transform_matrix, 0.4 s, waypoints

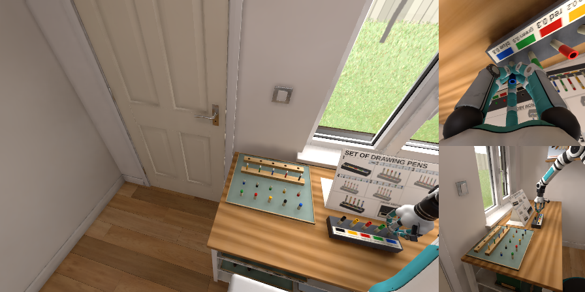R 530 -379 86, 4 0 -100, 99 15 4, 12, tips 0 -11 147, 12 -4 147, 8 12 148, -9 13 148, -13 -4 148. Base. Camera 22 208 845, 70 21 -68, 28 -96 0
matrix: -0.151 0.988 0.039 0.530 0.989 0.151 0.000 -0.379 -0.005 0.039 -0.999 0.086; gripper: 0.012; thumb: 0.000 -0.011 0.147; index: 0.012 -0.004 0.147; middle: 0.008 0.012 0.148; ring: -0.009 0.013 0.148; little: -0.013 -0.004 0.148
base: 0.000 0.000 0.000

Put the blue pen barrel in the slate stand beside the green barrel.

matrix: -0.151 0.988 0.039 0.527 0.989 0.151 0.001 -0.369 -0.005 0.038 -0.999 0.111; gripper: 0.029; thumb: 0.000 -0.022 0.146; index: 0.021 -0.007 0.146; middle: 0.014 0.019 0.147; ring: -0.014 0.020 0.147; little: -0.022 -0.007 0.147
